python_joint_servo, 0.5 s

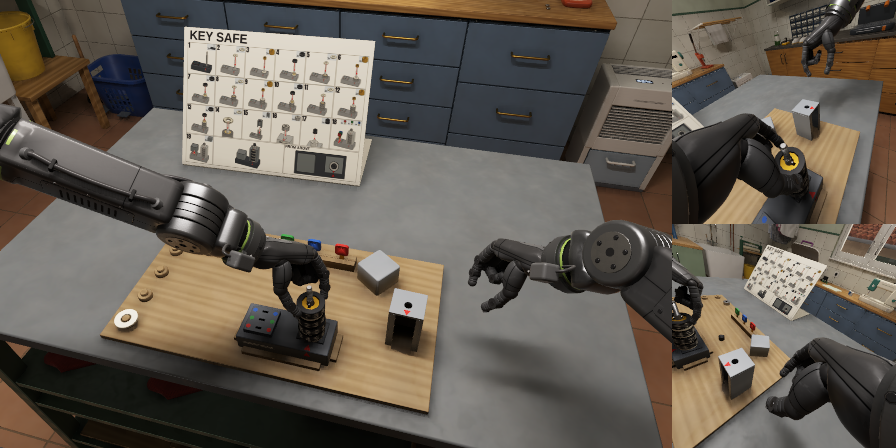R joints 107 73 -115 102 119 -42 -2, 508 -267 142, -17 37 -91, 91 42 1, 18, tips 12 18 104, 13 61 105, 5 37 62, -8 33 56, -18 33 50. L joints 112 28 -125 113 74 -19 73, 454 -40 119, -26 -36 -89, -82 57 1, 21, tips 13 -16 104, 13 -62 106, 5 -38 53, -9 -36 47, -18 -35 43. Torso joints 723. Base. Camera 82 -174 638, 70 18 -69, 24 -97 -1
right.servo_j([1.873, 1.266, -2.012, 1.788, 2.069, -0.741, -0.028])
right.gripper.move(0.018)
right.move_thumb(0.012, 0.018, 0.104)
right.move_index(0.013, 0.061, 0.105)
right.move_middle(0.005, 0.037, 0.062)
right.move_ring(-0.008, 0.033, 0.056)
right.move_little(-0.018, 0.033, 0.050)
left.servo_j([1.956, 0.483, -2.187, 1.980, 1.299, -0.327, 1.265])
left.gripper.move(0.021)
left.move_thumb(0.013, -0.016, 0.104)
left.move_index(0.013, -0.062, 0.106)
left.move_middle(0.005, -0.038, 0.053)
left.move_ring(-0.009, -0.036, 0.047)
left.move_little(-0.018, -0.035, 0.043)
torso.move(0.723)
base.move(0.000, 0.000, 0.000)

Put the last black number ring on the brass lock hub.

right.gripper.move(0.019)
right.move_index(0.013, 0.060, 0.105)
right.move_little(-0.018, 0.033, 0.049)
left.servo_j([1.947, 0.484, -2.185, 1.978, 1.284, -0.329, 1.273])
left.gripper.move(0.007)
left.move_thumb(0.013, -0.020, 0.104)
left.move_index(0.013, -0.058, 0.106)
left.move_ring(-0.009, -0.036, 0.046)
